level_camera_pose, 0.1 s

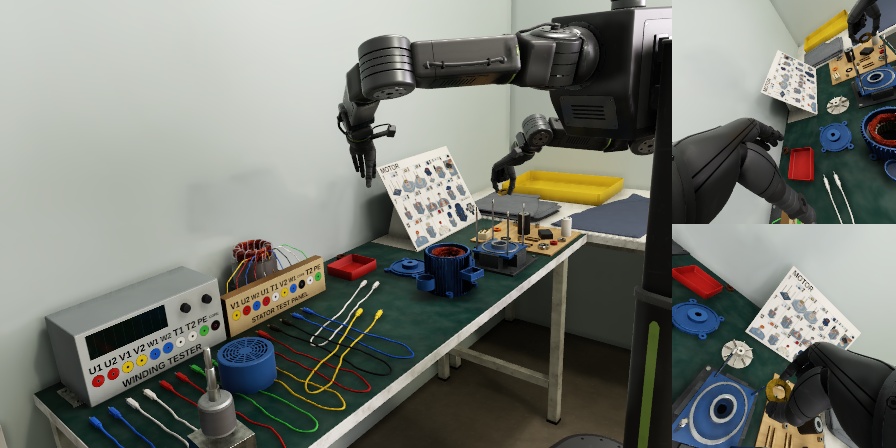R 452 410 1539, 0 100 1, -58 0 81, 18, tips 12 18 104, 13 60 105, 5 38 53, -9 35 47, -18 35 43. L 62 305 1353, 0 100 0, -14 0 -99, 81, tips 13 10 103, 18 -89 104, 3 -90 105, -11 -90 102, -24 -88 86. Base. Camera 627, -2 29 96, 100 8 0
R613603635500600501442500581018t500500500i500500500m500500500r500500500l500500500 L516576588500600500486500401081t500500500i500500500m500500500r500500500l500500500 B500500500

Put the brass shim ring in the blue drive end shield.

R610609630500600500437500578003t501515496i501485496m500499501
